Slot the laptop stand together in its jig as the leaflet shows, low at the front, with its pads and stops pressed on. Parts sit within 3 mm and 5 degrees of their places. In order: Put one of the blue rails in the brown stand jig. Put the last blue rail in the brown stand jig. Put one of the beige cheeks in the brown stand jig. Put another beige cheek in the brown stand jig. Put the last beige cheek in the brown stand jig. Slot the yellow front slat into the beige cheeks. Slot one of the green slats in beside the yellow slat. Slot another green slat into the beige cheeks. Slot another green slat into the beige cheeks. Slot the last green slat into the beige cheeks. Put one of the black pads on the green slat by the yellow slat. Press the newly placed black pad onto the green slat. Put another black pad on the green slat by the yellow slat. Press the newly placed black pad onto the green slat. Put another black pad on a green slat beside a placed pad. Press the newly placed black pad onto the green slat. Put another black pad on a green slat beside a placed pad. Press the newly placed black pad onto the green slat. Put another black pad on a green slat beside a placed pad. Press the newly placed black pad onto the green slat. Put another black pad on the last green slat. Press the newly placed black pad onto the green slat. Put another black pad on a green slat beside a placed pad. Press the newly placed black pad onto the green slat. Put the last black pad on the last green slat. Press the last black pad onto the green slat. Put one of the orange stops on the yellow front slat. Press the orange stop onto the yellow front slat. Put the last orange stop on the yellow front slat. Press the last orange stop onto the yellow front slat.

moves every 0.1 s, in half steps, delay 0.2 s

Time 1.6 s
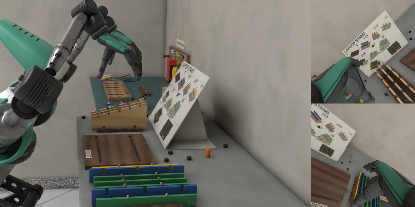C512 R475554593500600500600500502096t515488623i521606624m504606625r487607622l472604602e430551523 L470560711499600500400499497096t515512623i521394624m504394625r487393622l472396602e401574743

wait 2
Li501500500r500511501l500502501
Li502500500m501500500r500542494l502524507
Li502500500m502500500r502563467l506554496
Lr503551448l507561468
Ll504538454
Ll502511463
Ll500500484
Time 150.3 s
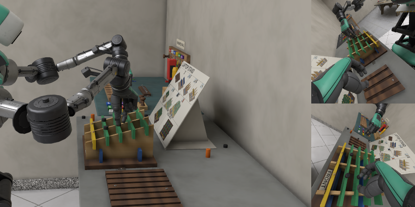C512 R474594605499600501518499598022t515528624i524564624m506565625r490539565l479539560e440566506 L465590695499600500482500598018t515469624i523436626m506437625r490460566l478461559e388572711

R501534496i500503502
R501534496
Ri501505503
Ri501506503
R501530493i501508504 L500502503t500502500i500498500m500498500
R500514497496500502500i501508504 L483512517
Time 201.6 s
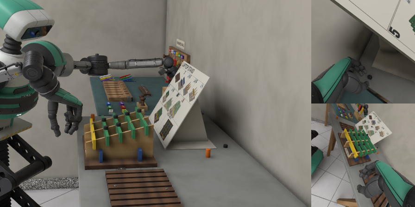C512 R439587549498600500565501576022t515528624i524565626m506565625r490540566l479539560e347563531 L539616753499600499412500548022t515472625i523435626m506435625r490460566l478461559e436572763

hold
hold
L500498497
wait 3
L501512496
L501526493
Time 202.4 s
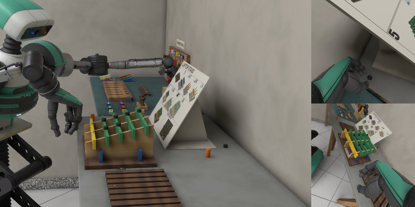C512 R439587549498600500565501576022t515528624i524565626m506565625r490540566l479539560e347563531 L539616753499600499412500548022t515472625i523435626m506435625r490460566l478461559e436572763

L501534493
L501532496500502500500t500496500i500504500m500503500
L500522497t500494500i500507500m500505500
L498512499t500494500m500505500
L498506499t500494500i500507500m500505500
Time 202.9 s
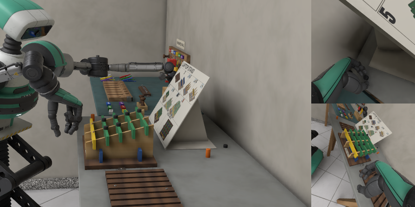C512 R439587549498600500565501576022t515528624i524565626m506565625r490540566l479539560e348563531 L539622751499600499413500549017t515470625i523438626m506437625r490460566l478461559e437574762

Lt500493499i500507499m500505500
Lt501493499m500505500
Lt501497499i500501499m500505500
L503506500t501493498i499503499m500501499
L500500500500498500500t501488497i499505499m500502498r500500498l501500499
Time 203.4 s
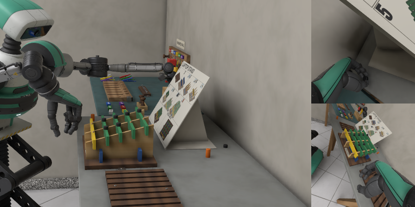C512 R439587549499600500565501576022t515528624i524565626m506565625r490540566l479539560e347563531 L539622751499600499413500549009t514468625i524444626m506443626r490460566l478461559e436574762

L497478500500494500500t501483495i498508498m500504497r500500497l501500497
L490450502500488500500i498508497m499506497r500500497
L462428508500482500500r500500497l501500497
L430422509500480500500t502487496r500500497l501500498
L403424507500478500500r500500497l501500498
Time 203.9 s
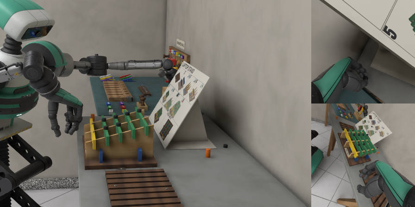C512 R440587549498600500565501576022t515528624i524565626m506565625r490540566l479539560e347563531 L538616752499600500410499544007t514465625i524444626m506443625r490460563l479461557e435573764

L388426497497478500500r500500497l500500498
L380430481499480502500e387428542
L383436462499486502500r500499497l500499498
L395442436499492502500
L411452410497496503500
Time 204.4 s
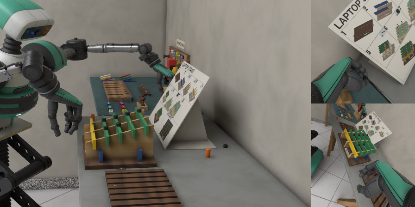C512 R439587549498600500565501576022t515528624i524565626m506565625r490540566l479539560e347563531 L509596749500600500403500525007t514465625i524445626m506443625r491460559l479461553e405553779

L433462387497502503500r499499499l500499499
L449470374497508503500
L464476366500514503500
L472482362500518503500r500499499l500499499
L480486361499522502500
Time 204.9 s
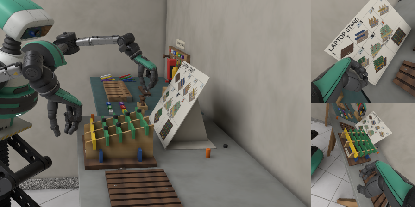C512 R439587549498600500565501576022t515528624i524565626m506565625r490540566l479539560e347563531 L493587725499600500404500526007t514465625i524445626m506443625r490459557l479459552e400550779

L485488362497524500500
L485488362497528500500
L487490362500530500500e622568422
L489490360500530500500
L489490360500532500500
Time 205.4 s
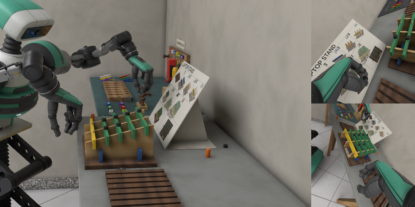C512 R439587549498600500565501576022t515528624i524565626m506565625r490540566l479539560e347563531 L489584686499600500412499548007t514465625i524445626m506443625r490458556l478458551e431568767

L487492359500532500500
L487492359498530499500
L486496361498530499500
L487498362498528499500e550500390
L487502362498526499500
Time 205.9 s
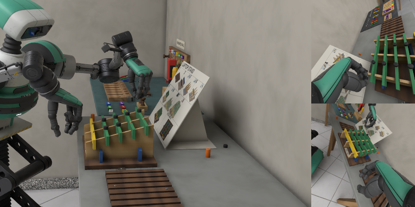C512 R439587549498600500565501576022t515528624i524565626m506565625r490540566l479539560e347563531 L487582654498600501427498568007t514465625i524445626m506443625r490458556l478458551e451575745

L488506365498524499500
L487514378497522500500
L489522397497520500500
L492532431497516500500
L497538463497510497500
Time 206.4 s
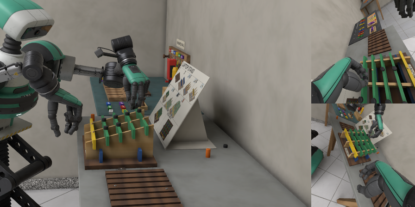C512 R439587549498600500565501576022t515528624i524565626m506565625r490540566l479539560e347563531 L483585618498600501445498583007t514465625i524445626m506443625r490458556l478458551e461575712

L500528487498506499500
L500510497
hold
hold
L501502498
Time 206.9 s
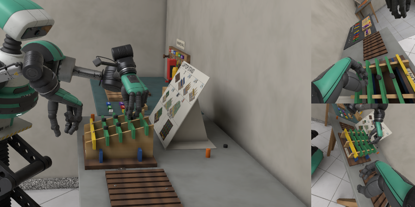C512 R439587549498600500565501576022t515528624i524565626m506565625r490540566l479539560e347563531 L483590613499600501450499586007t514465625i524445626m506443625r490458556l478458551e460577709

L503504500
L501506498
L500504500
L500508500
L500512500
L500510500
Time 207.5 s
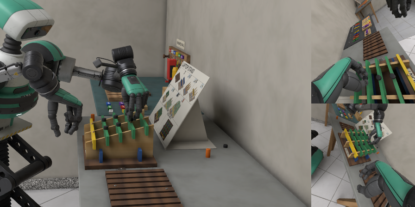C512 R439587549498600500565501576022t515528624i524565626m506565625r490540566l479539560e347563531 L483591612499600501450499586007t514465625i524445626m506443625r490458556l478458551e460578709

hold
hold
hold
L499502502
hold
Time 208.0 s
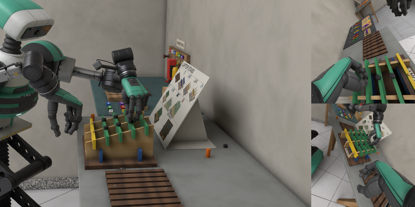C512 R439587549498600500565501576022t515528624i524565626m506565625r490540566l479539560e347563531 L484592612499600501450499586007t514466625i524445626m506443625r490458556l478458551e460579709

hold
Lt502490497i499507498m500505498r500499500
Lt501497499i500502499m500502499
Lt500501500i500499500m500499500r500501500
Lt500501500i499498500m500498500r500501500
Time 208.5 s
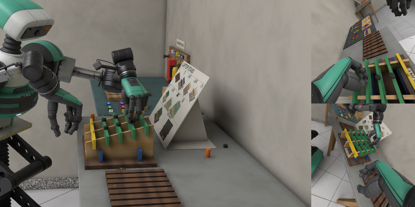C512 R439587549498600500565501576022t515528624i524565626m506565625r490540566l479539560e347563531 L483593612499600501450499586007t514466625i524445626m506443625r490457556l478458551e460579709

Lt500501500i499498500m500498500
Lt500502500i500498500m500497500
Lt500503500i500497500m500497500
Lm500497500
Lt500501500m500499500
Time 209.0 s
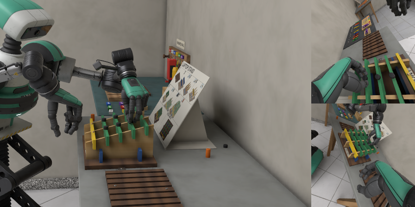C512 R439587549498600500565501576022t515528624i524565626m506565625r490540566l479539560e347563531 L483593612499600501450499586014t514469625i524441626m506439625r490458556l478458551e460579709

Lm500501500
L500498500t500501500i500497500m500499500r500500501l500500501
L499488502t501502499i500494499m500496500r500500503l500502504
L499476504i500495499r500501503l500501503
L499478517t501501500i500497500r500501507l501502505
L498488527m501499500r500501505l500500503
L498500527r500500504l500500503
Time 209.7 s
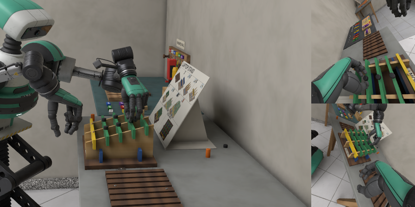C512 R439587549498600500565501576022t515528624i524565626m506565625r490540566l479539560e347563531 L483590613499600501450499586022t515472624i523435625m506435625r490459559l478460554e460578710

L499508517r500500502l500500502e499500520
L501518506r500500502
L500526500
L500534500l501500501
L500540503
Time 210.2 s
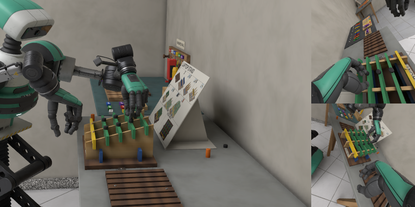C512 R439586549499600500565501576022t515528624i524565626m506565625r490540566l479539560e347563531 L483590617499600499450500586022t515472625i523435625m507434625r490460565l478460558e460578714

Li501499501
Ll500501501
L500536503i501497502
Li501496502
R503496500 L499532504507500504500
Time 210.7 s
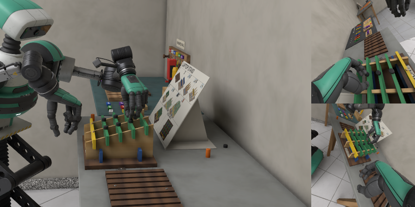C512 R439587549499600500565501576022t515528624i524565626m506565625r490540566l479539560e347563531 L483591617500600497449503586021t515472625i523437624m507434625r490460566l479461560e460579715

R503484500 L500514503503500503500i502495503
R504472498 L500492500502500501500i502495503
R504464498 L500472500500500500500i501496502
R500464500 L498452499
R499476502 L498442499i499501499
R499490502 L498446499i499503499
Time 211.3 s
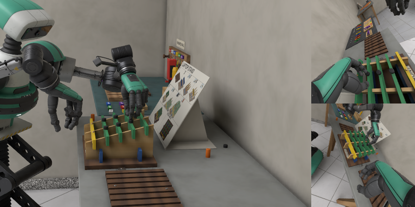C512 R440582549498600500565501576022t515528624i524565626m506565625r490540566l479539560e349563531 L483589617500600497449503586024t515472625i525432627m507434625r490460566l479461560e460578715

L500466500
Li500501499
hold
hold
hold
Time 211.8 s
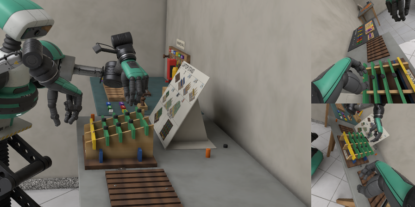C512 R440579549498600500565501576022t515528624i524565626m506565625r490540566l479539560e350562531 L483578617500600497449503586022t515472625i524435625m507434625r490460566l479461560e461573712

B500497504
B500493512
L498500499 B500488522
B500483531
B499477540
B499473548
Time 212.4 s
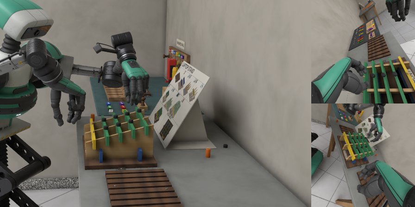C512 R442579549498600500563501578022t515528624i524565626m506565625r490540566l479539560e353562529 L484578619500600497447503585023t515472625i524434625m507434625r490460566l479461560e459573713

B500469555
B501466562
B501462569
B501459574
B501456578
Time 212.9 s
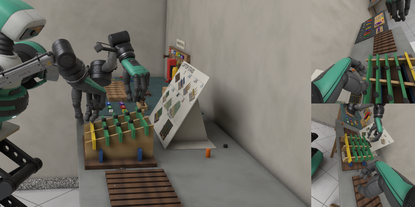C512 R456579554499600500548501587022t515528624i524565626m506565625r490540566l479539560e372562518 L485578630501600497433503574023t515472625i524434625m507434625r490460566l479461560e444573718

B501454582
B502453585
B502452586
B502452587
B502452586
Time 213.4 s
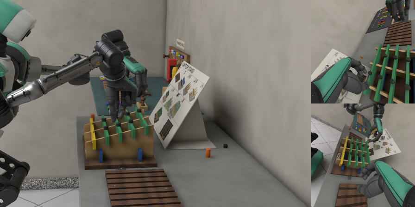C512 R479579568499600499519501598022t515528624i524565626m506565625r490540566l479539560e414562507 L482578649502600497413503549023t515472625i524434625m507434625r490460566l479461560e413573720

B502453585
B501455582
B501457579
B501459574
B501462569
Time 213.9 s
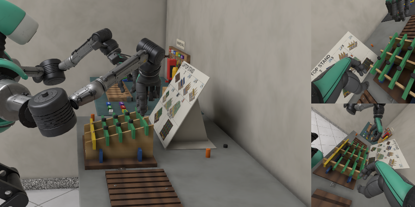C512 R496579587499600499489501599022t515528624i524565626m506565625r490540566l479539560e452562510 L475578666503600498402503521023t515472625i524434625m507434625r490460566l479461560e388573713

B500465563
B500469556
B500473548
B500478539
B500483531
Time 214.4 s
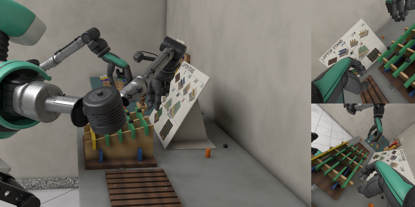C512 R504579605499600499466501594022t515528624i524565626m506565625r490540566l479539560e478562520 L466578677503600499400503498023t515472625i524434625m507434625r490460566l479461560e371573703

B500488522
B500493513
hold
hold
hold
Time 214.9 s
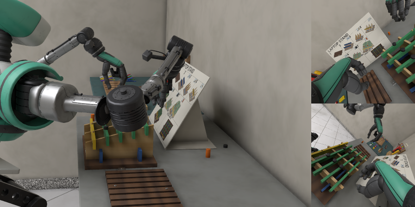C512 R506579612499600499458501591022t515528624i524565626m506565625r490540566l479539560e485562524 L462579680503600499401503490023t515472625i524434625m507434625r490460566l479461560e366573700

hold
hold
Ri500501500
Rt500493502i499510502m500494496
Rt500479502i497524502m499483481
Rt500468500i494533499m500481466
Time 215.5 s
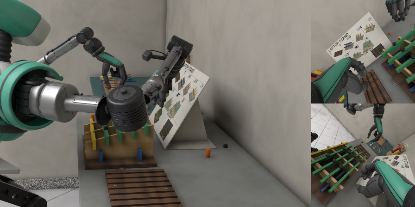C512 R506579612499600499458501591023t515528624i524566626m506565625r490540566l479539560e485562524 L462579680503600499401503490023t515472625i524434625m507434625r490460566l479461560e366573700

Rt500468497i495530496m501486459
Ri494518496m501495473
Rm500498487
Rt500496499m500500494
hold
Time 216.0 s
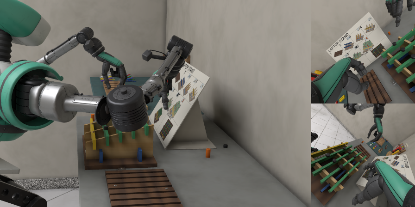C512 R506579612499600499458501591070t515490624i517606624m506543579r490540566l479539560e485562524 L462579680503600499401503490023t515472625i524434625m507434625r490460566l479461560e366573700

R503500497t500508501i500496501
R510504491t500513501i500491501
R518508484500502497500t500514501i500488501
R525510479502504494500i500490500
R535514477502506491500i500489500
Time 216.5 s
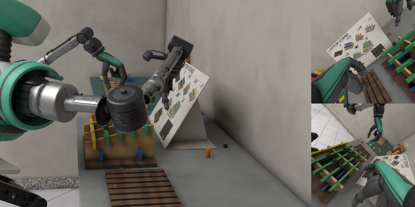C512 R508580611500600499458501591060t515496624i515597626m506544575r490540566l479539560e485562523 L462579680503600499401503490023t515472625i524434625m507434625r490460566l479461560e366573700

R547520472503510487500i500488500
R559526473505514481500t500502498i500489500
R575534476506520474500t500508500i500489500
R587542484507522470500t500511500i500488500
R598550495507526464500t500511500i500488500
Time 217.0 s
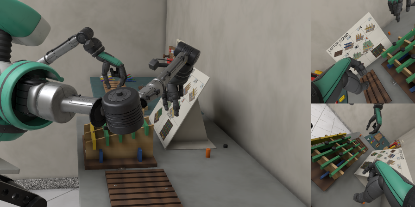C512 R520585605511599501467502594042t515505624i515580626m506544575r490540566l479539560e482563517 L462579680503600499401503490023t515472625i524434625m507434625r490460566l479461560e366573700

R606556510509528461500t500510500i500494500
R608560527508528462500t500509500i500496500
R605562546508524468500t500510500
R597562562506516474500t500501499i500495499e531520560
R582558573504510483500t500501500i499499500
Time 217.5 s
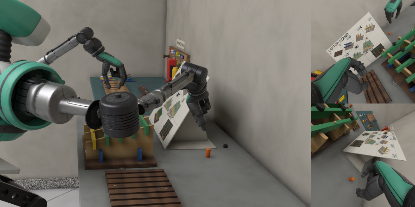C512 R547598607541591501490503599020t515521625i516568626m506543575r490540566l479539560e483566519 L462578680503600499401503490023t515472625i524434625m507434625r490460566l479461560e366573700

R564548582t500501500
R546542582501502496500t500506499i500496499m500500499r500500499
R528534578t500502500i500500499r499500500
R516526568t500503500i500501500
R507520558m500500501
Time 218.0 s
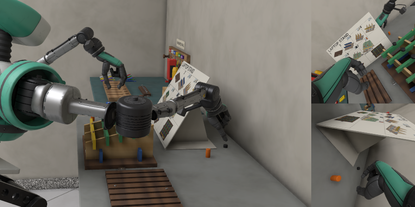C512 R565612626549587501497501600013t515526624i515564625m506543574r490540566l479539560e490571540 L462579680503600499401503490023t515472625i524434625m507434625r490460566l479461560e366573700

R501514545
R499510536r501500500
R498506524
R497502513
hold
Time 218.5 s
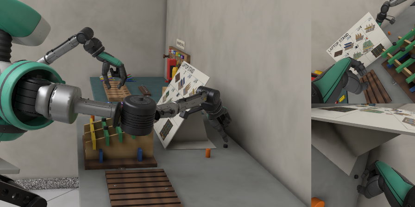C512 R566616638550587501497501600013t515527624i515566626m506543575r490540566l479539560e491573551 L462579680503600499401503490023t515472625i524434625m507434625r490460566l479461560e366573700

hold
hold
R505512509
R510526516
R509534518
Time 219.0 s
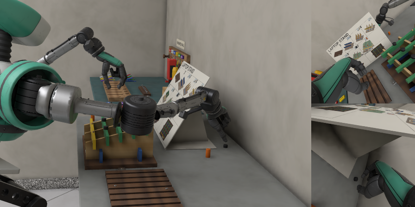C512 R566617640550587501497501600013t515527624i515566626m506543575r490540566l479539560e491574552 L462578680503600499401503490023t515472625i524434625m507434625r490460566l479461560e366573700

R508532509
R505524504
R500516500
R498508499
hold
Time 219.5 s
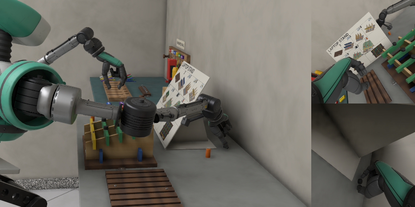C512 R568624642550587501497501600013t515527624i515566625m506543575r490540566l479539560e491577557 L462578680503600499401503490023t515472625i524434625m507434625r490460566l479461560e366573700

hold
Rt500502500i500497500
R500504500500500500500t501505500i501495500
Ri501494500
Rt501505500i501493500
Rt500504500i501493500
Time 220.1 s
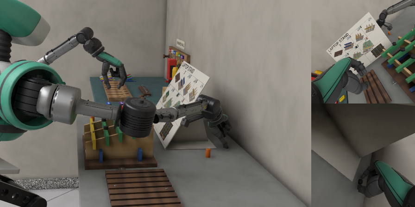C512 R568624643550586502497500600009t515530624i515565626m506543575r490540566l479539560e491577556 L462579680503600499401503490023t515472625i524434625m507434625r490460566l479461560e366573700

R501506496t500504500i501492499
Rt500504500i501490499
Rt500503499i501492498m500500499
Rt501507497i502488496m500500497r500500498l500500498
Rt502512496i503485494r500500497l501500497
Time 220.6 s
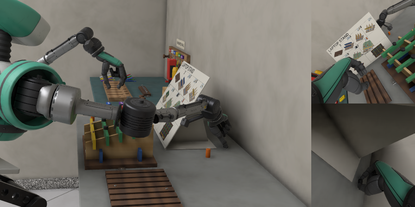C512 R568624643550586502497500600003t515534625i515560627m506543575r490540566l479539560e491577556 L462578680503600499401503490023t515472625i524434625m507434625r490460566l479461560e366573700

R500504497i502486495m500500497
R500496497m500500497r500500497l501501497
R498486496t501512496m500500497r500500497e503486497
R498470493t501510497i502489497m500500497l500500498e503480490
R496458489t500507498i501493498m500500497r500500497l500500498
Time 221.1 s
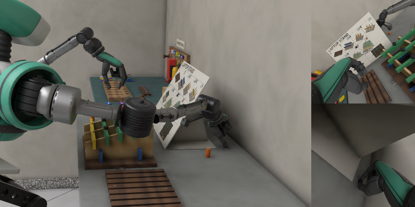C512 R568623642550587501497501600003t515534624i516559626m506544570r491540562l479540555e491576556 L462579680503600499401503490023t515472625i524434625m507434625r490460566l479461560e366573700

R495466478t500506498m500500497
R497478469500498500500i501493498r499501499l500501499
R495484459500494500500
R490478450500490500500t501507498r499502500
R477466437500486500500
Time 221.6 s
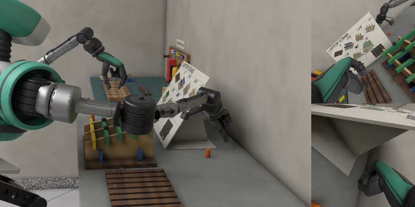C512 R567616636550586502495501600003t515533624i516559626m506544566r490541559l479541553e491573549 L462579680503600499401503490023t515472625i524434625m507434625r490460566l479461560e366573700

R462458427500480500500t501508498r500501500
R442444420502470501500t501509498i501492498
R426436420500464503500t501510497i501491497m500501499r500500499l500500499
R423442436499466502500t502511497i502489496m500501498r500501498l500501498
R429454457499472502500t502511497i502488496m500501498
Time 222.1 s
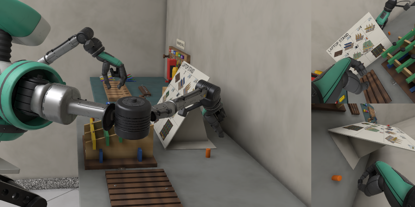C512 R556604618549586513474500597003t515534624i515559626m506544566r490542559l478541553e486569527 L462579680503600499401503490023t515472625i524434625m507434625r490460566l479461560e366573700

R434462466500474503500t501513496i502487496m500500498r500501498
R438460469500474503500t501513496m500500498
R434462473500474503500
R429464480502476501500t501512496
R428468484500478500500
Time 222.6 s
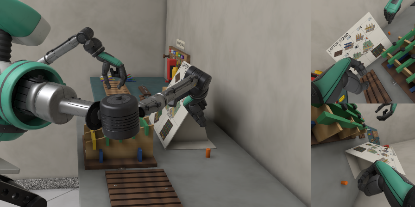C512 R539593609544586524453500588003t515534624i516559626m506545563r490543557l478542551e480564514 L462579680503600499401503490023t515472625i524434625m507434625r490460566l479461560e366573700

R425468484500478500500
R404466490500476503500
R385466498500474503500
R384476508499478502500
R398488516499486502500
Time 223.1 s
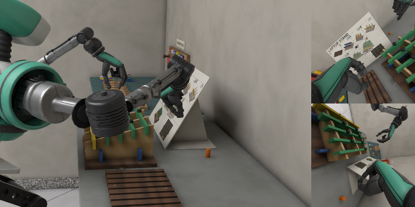C512 R516585606539586533436499577003t515534624i516559626m506545563r490543557l478542551e473560505 L462579680503600499401503490023t515472625i524434625m507434625r490460566l479461560e366573700

R420500522502492501500e490502487
R438506521502494501500
R456510518
R467512517t501508498i501491497l500500499
R478518513t501505499i501494498m500500501l501500500
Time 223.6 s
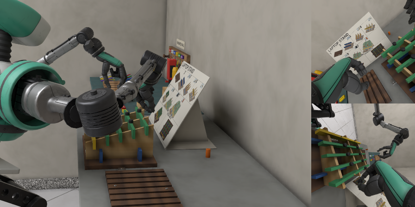C512 R497584610536586536430500571003t515534624i516559626m506545563r490543557l478542551e470559502 L462579680503600499401503490023t515472625i524434625m507434625r490460566l479461560e366573700

R488522508t501506498m500499502r500499501l501499501
R496518502t501507498m500499503r500499502l501499502
Rl500499502
hold
hold
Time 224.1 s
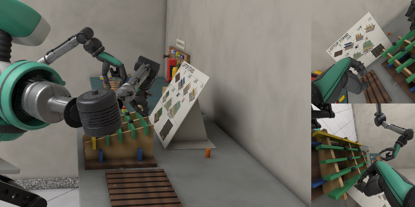C512 R493588613536586536430499571003t516534624i516559626m507544566r490542558l479541553e470559502 L462579680503600499401503490023t515472625i524434625m507434625r490460566l479461560e366573700

hold
R499500502
R497504503
R497510503
R498514499
R498510499
Ri501492498m500500501r500500501
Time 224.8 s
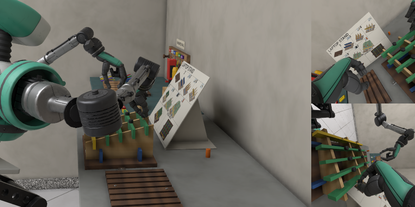C512 R493590613535586536430499571003t515534624i516559626m507544566r490542559l478540553e470559502 L462579680503600499401503490023t515472625i524434625m507434625r490460566l479461560e366573700

Rt503508498i501491497
Rt504509498i502489497m500500499r500500499l500501499
Rt504511497i502488496m500501498r500501498
R500496500t504512497i502487496m500500497l500501498
R500488500m500501498r500501498
